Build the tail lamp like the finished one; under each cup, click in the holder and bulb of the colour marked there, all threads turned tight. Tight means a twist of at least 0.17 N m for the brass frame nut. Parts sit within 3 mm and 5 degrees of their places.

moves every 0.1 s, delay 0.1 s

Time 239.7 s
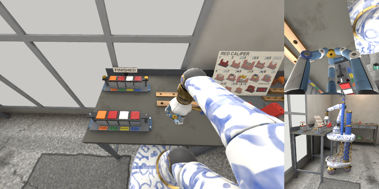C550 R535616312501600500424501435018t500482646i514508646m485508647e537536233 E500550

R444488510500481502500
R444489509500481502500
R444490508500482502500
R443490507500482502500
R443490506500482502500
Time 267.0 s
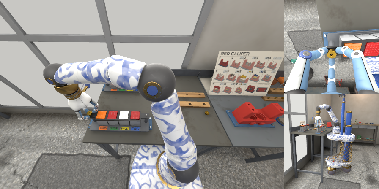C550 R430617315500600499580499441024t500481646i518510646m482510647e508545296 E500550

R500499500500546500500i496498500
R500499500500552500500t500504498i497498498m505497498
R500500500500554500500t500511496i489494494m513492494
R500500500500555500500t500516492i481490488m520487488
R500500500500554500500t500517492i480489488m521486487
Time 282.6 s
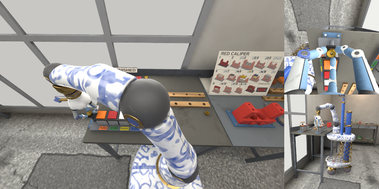C550 R430617315499600499533501594029t500477646i520509645m482514646e502541279 E500550

R500500500
hold
R500499500500501500500t500503500i497500500m502498500
R500500500500503500500t500506500i495498500m504497500
R500500500500505500500i495498500m504497500
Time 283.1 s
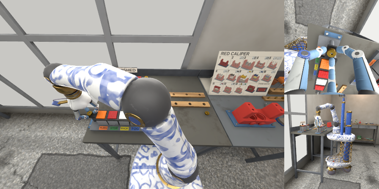C550 R430617315499600499527501596031t500476647i521511647m480512647e502541279 E500550

R500500500500510500500t500506500i495497500m504497500
R500500500500518500500t500501500i496498500m504497500
R501500500500534500500t500506497i492496496m507496497
R501500501500549500500t500512494i485492491m513492492
R500500500500556500500t500518491i479489487m518488488
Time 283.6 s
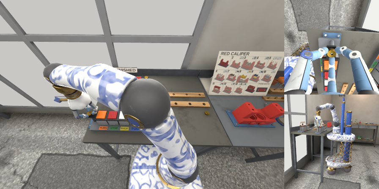C550 R430617315499600499554502584021t500481647i517509647m485510647e501541279 E500550

R500500500500557500500t500519490i478489486m519487487
R500499500500557499500i477492487m517484488
R501499499500554499500t500519490i476495487m516480487
R501499499501535500500t500520489i474498486m515476485
R501498498500514500500i475501487m513473485
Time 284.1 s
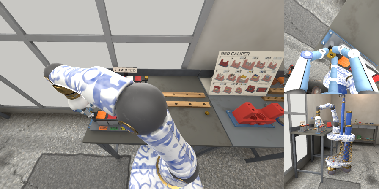C550 R430617316500600499600500493016t500483646i514499644m491516645e500542275 E500550

Ri477504489m513471485
Rm512470484
Rt500516492i485497492m511477488
R500499496500499500500t500506498i495499498m504493498
Rt500500499i501498500m500501500
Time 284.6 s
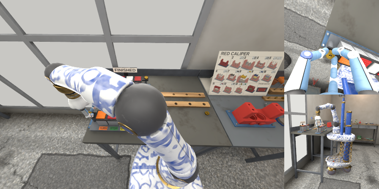C550 R430617316500600499599500487015t500482646i512503644m491515645e499542275 E500550

Rt500499500i501499500m499501500
R499499497t500499499i500500499m498501500
R499496498t500499499i500501499m497501500
R500492498t500495499i504505499m493501500
R500487499t500490500i510510500m487501501
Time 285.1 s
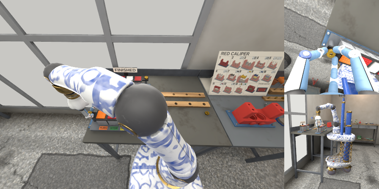C550 R430617316500600499599500487023t500480646i517503645m489517645e499542275 E500550

R500485500500496500500i510512501m488499501
R500490501500479500500t500495501i507508502m491498501
R500496500500459500500i502504502
R500499500500449500500i500501501
R500500500500451500500m498499500
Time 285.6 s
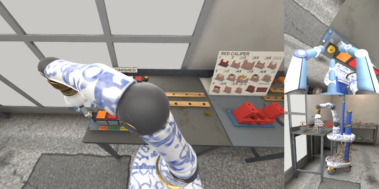C550 R430612315500600499597501526043t500470647i526515647m475516646e501541277 E500550

R500500500500468500500
R500500500500487500500
hold
hold
R507496504499498500500
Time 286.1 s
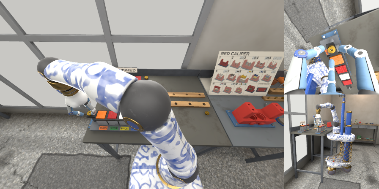C550 R430612315500600499580501560044t500470647i526515647m474515646e501541277 E500550

R515492508499494500500
R526492514500489501500
R535494518500485500500
R541497521500482500500
R543499522500481500500
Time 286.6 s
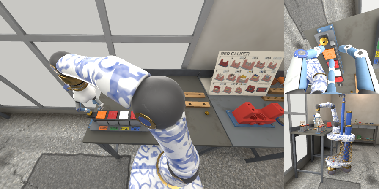C550 R439609321499600499570502571044t500470647i526515647m474515646e508538278 E500550

R544500520500481500500
R545501519500481499500
R545502518500480499500
R545503517500480500500
R545504515500480500500
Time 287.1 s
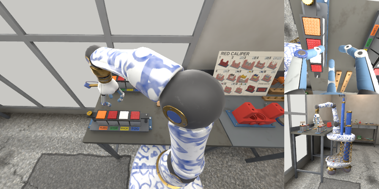C550 R462609331499600499542501591044t500470647i526515647m474515646e520534276 E500550

R544504514500481499500
R544504513500481499500
R545504512500480500500
R545504511500480500500
R545505509500480499500
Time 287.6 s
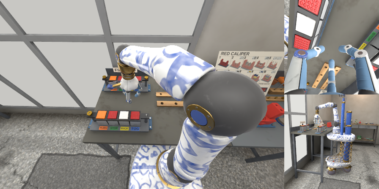C550 R488612339498600499504501600044t500470647i526515647m474515646e531532271 E500550

R545505508500481499500
R545505507500481499500
R546506506500480500500
R545506505500480500500
R545505503500480499500
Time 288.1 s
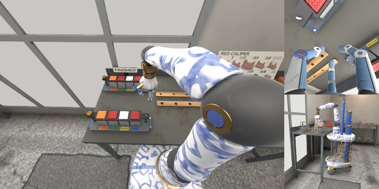C550 R509614343499600499472501596044t500470647i526515647m474515646e535532269 E500550

R545506502500480499500
R545506501500481500500
R546507499500481500500
R546507498500480499500
R545507497500480499500
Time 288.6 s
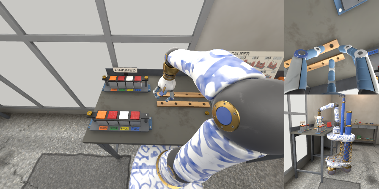C550 R535618344498600499438500578044t500470647i526515647m474515646e539531267 E500550

R545507496500480499500
R546507495500480499500
R546508494500480500500
R546508493500481500500
R546509491500481499500
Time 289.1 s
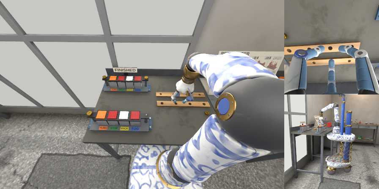C550 R557622342499600499416499554044t500470647i526515647m474515646e540531268 E500550

R546509490501480499500
R547510489501480499500
R547510487500480499500
R546511486500480499500e500503521
R545511486500480499500e502504524
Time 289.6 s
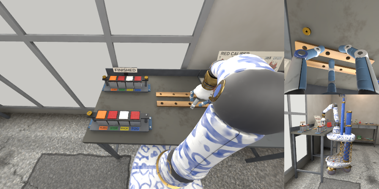C550 R582627337499600500403499522044t500470647i526515647m474515646e542532274 E500550

R541512487500482499500
R536513487500485499500
R526513490500489499500
R517511494500493499500
R508507497
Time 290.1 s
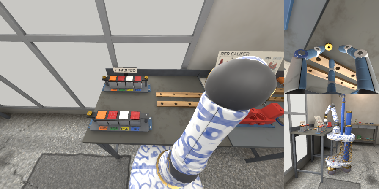C550 R601634330499600500400499493044t500470647i526515647m474515646e544535285 E500550

R502502499500499500500
hold
hold
R500500500
hold
R500504501t500505500i496498500m504498500
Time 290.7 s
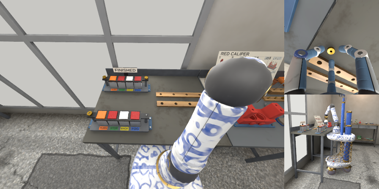C550 R603636330499600500400499490044t500470647i526515647m474515646e545536287 E500550

R500511503
R500515503t500505500i496498500
R500513501t500505500i496497500m504498500
R500508500t500505500i496497500m504498500
R499504500t500505500i496498500
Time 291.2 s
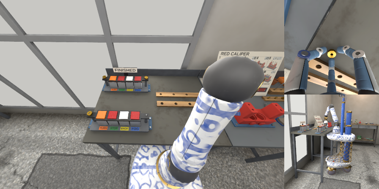C550 R604641331499600500400499491032t500477647i521512647m479512646e546537291 E500550

Rt500505500i495498500m504498500
R500500500t500505500i495498500m504498500
Rt500505500i496497500m504498500
Rt500501500i495497500m499500500
Rt500505498i494496497m506496498
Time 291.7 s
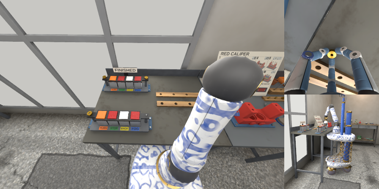C550 R603642331499600500400499491021t500483647i516509647m482511647e546537291 E500550

Rt500510495i488493493m512493494
R499497500500499500500
R498490500i490494494m512493494
R492483499500497500500
R483479497500494500500
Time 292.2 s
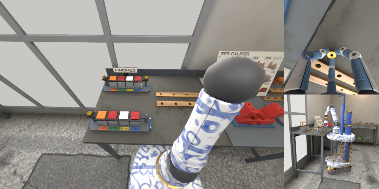C550 R603639331500600500401500489019t500484647i515509646m483510646e546537290 E500550

R470478495500489500500
R460477493500485500500
R453477492500483500500t500510495i488494494m513492493
R450479492500482501500t500511494i486493492m514491492
R448480492499481501500t500513494i485492492m516490491
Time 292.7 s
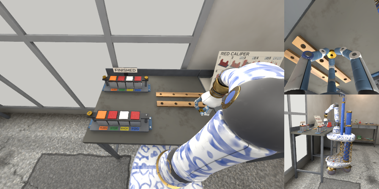C550 R584627328501600501406501466019t500484646i514509646m483510646e543532268 E500550

R447481492499481501500t500512494
R447482492499481501500
R447484492499481501500
R446485492499480501500
R446485492500480502500e512506482
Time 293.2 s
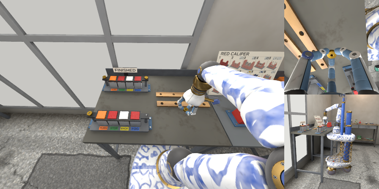C550 R557618323501600500423501437018t500484646i514509646m483510646e546533247 E500550

R446485492500480502500
R446486492499480502500
R445488492499481501500
R445490492499481501500
R447492492499481501500
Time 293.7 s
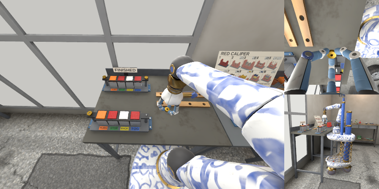C550 R529611318501600500449501414018t500484646i514509646m483510646e551535241 E500550

R450494493499482502500
R456498494499484502500
R465502494500487501500
R475506496500491501500
R486510498
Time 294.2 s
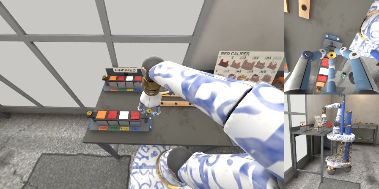C550 R507610315501600500475500403018t500484646i514509646m483510646e549533246 E500550

R495510500499498501500
R499505500
hold
hold
R500500500
R500501500
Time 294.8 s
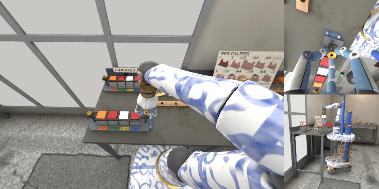C550 R505613314500600499478499402018t500484646i514509646m483510646e548533248 E500550

R500503501
R500505501
R500506500
R500505500
R500504500
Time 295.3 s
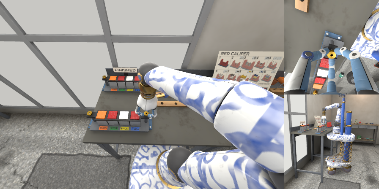C550 R505615315500600499478499402018t500484646i514509646m483510646e548533249 E500550

R500504500t500508496i490494495m511493494
R500503500
R499502500t499509496i489494494m512493494
Rt499511495i487493493m513492493
Rt499512494i485492492m515491492
hold
R500502500500500501500
hold
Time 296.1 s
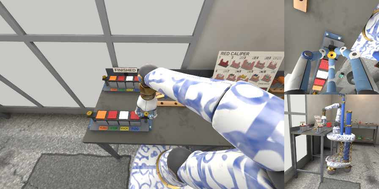C550 R505617315500600499478499402018t500484646i515509646m484510646e548533249 E500550

hold
R499501500500506500500t499515493i481490489m519488489
R499501500500514500500t499516492i480489488m520488488
R499501500500531500500
R499501500500546500500i479490488m519487488
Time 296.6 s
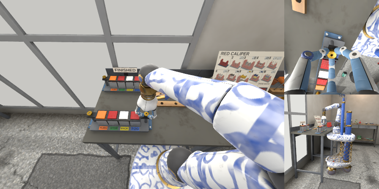C550 R505617315499600499469499405018t500484646i515508646m484510645e547533249 E500550

R499501500499554500500
R499501500499555500500
R499501500499555499500
R499501500500555499500
R499501501500556500500i478491488m518486489
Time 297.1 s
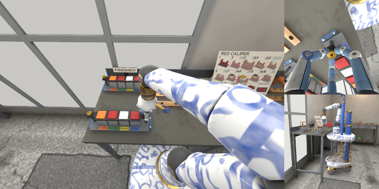C550 R505617314499600499406499465018t500484646i515507646m485510645e544533247 E500550

R499501501500556500500
R499501501500556500500
R500501501500556500500
R500501501500556500500
R500501502499556500500
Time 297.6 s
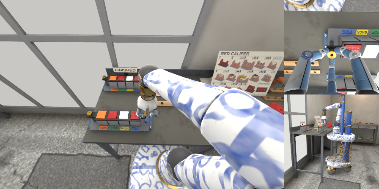C550 R505617314499600500426500567018t500484646i515508646m485509645e540533244 E500550

R500501502500556500500
R500501501500555500500
R501501501500556500500
R501501501500556500500
R501501501500556499500
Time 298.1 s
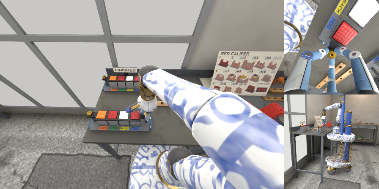C550 R504617314499600499505501600018t500484646i515508646m484509646e537533243 E500550

R501501501500556499500
R501501501500556500500
R502501500500556500500
R501501500499556500500
R501501500499555500500
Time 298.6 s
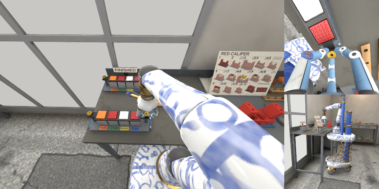C550 R504617315499600500586501550018t500484646i515508646m484509646e531534240 E500550

R501501500500556499500
R501501499500552499500
R501501499500534500500
hold
hold
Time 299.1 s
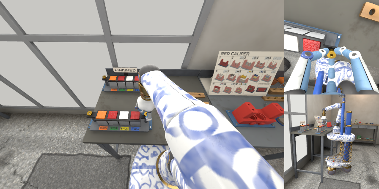C550 R504617315499600500594501467018t500484646i515508646m484509646e525535238 E500550

hold
R501500499499499500500t500509496i489496495m510493495
R501500499499496500500t500499500i499500500m501500500
R501500499500489500500i501500500m499500500
R500500499500481500500t500499500i501501500m499501500
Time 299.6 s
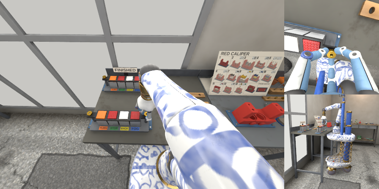C550 R504617315499600499595501469020t500482647i516508646m483509646e525535238 E500550

R500500500500467500500t500499500i501501500m498501500
R500500500500454500500t500498499i502501499m498502499
R500500500501447500500t500495499i504502499m496503500
R500500500501445500500i504502500
R500500500500445500500m498501501
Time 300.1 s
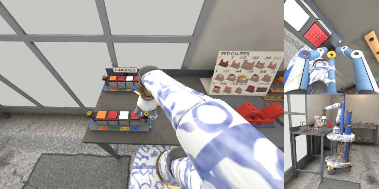C550 R504617315499600500592501539029t500477646i519511646m480511646e530534240 E500550

R501500500500445500500t500499501
R500500500500445501500
R500500500500445501500
R500500501500445500500
R500500501500444500500
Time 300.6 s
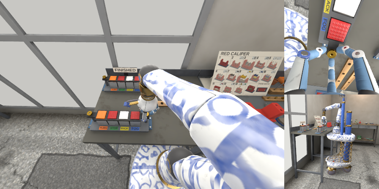C550 R505617314499600499507501600032t500476647i521512646m478512647e537533243 E500550

R500500500500445500500
R500500500501445500500
R500500500501445501500
R500500500500445500500
R500500500500446500500
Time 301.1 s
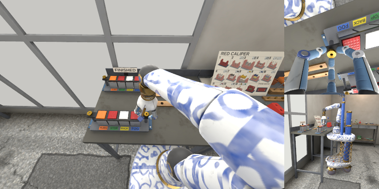C550 R505617315499600500420499560032t500476647i521512646m478512647e541533245 E500550

R500500500500445500500
R501500500500445500500
R500500500500445500500
R500500500500445500500
R500500500500445500500
